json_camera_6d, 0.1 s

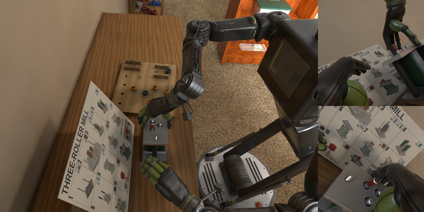R -11 74 866, -5 66 75, -100 -2 -5, 85, tips 15 -2 124, 21 98 126, 4 98 125, -12 98 122, -28 94 107. L -8 222 785, -57 -6 82, 44 82 37, 96, tips 15 12 123, 21 -106 124, 4 -106 125, -13 -107 122, -28 -104 102. Base. Camera 839, 5 -67 -74
{"right": {"position": [-0.011, 0.074, 0.866], "rotation": [0.015, 0.754, -0.656, -0.999, -0.023, -0.048], "gripper": 0.085, "thumb": [0.015, -0.002, 0.124], "index": [0.021, 0.098, 0.126], "middle": [0.004, 0.098, 0.125], "ring": [-0.012, 0.098, 0.122], "little": [-0.028, 0.094, 0.107]}, "left": {"position": [-0.008, 0.222, 0.785], "rotation": [0.694, -0.572, 0.437, 0.440, 0.817, 0.371], "gripper": 0.096, "thumb": [0.015, 0.012, 0.123], "index": [0.021, -0.106, 0.124], "middle": [0.004, -0.106, 0.125], "ring": [-0.013, -0.107, 0.122], "little": [-0.028, -0.104, 0.102]}, "base": [0.000, 0.000, 0.000]}

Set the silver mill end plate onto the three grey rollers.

{"right": {"position": [-0.011, 0.074, 0.866], "rotation": [0.014, 0.755, -0.656, -0.999, -0.022, -0.047], "gripper": 0.089, "thumb": [0.015, -0.005, 0.124], "index": [0.021, 0.101, 0.125], "middle": [0.004, 0.101, 0.125], "ring": [-0.012, 0.101, 0.122], "little": [-0.028, 0.097, 0.106]}, "left": {"position": [-0.008, 0.222, 0.785], "rotation": [0.694, -0.572, 0.437, 0.441, 0.817, 0.371], "gripper": 0.096, "thumb": [0.015, 0.012, 0.123], "index": [0.021, -0.106, 0.124], "middle": [0.004, -0.106, 0.125], "ring": [-0.013, -0.107, 0.122], "little": [-0.028, -0.104, 0.102]}, "base": [0.000, 0.000, 0.000]}
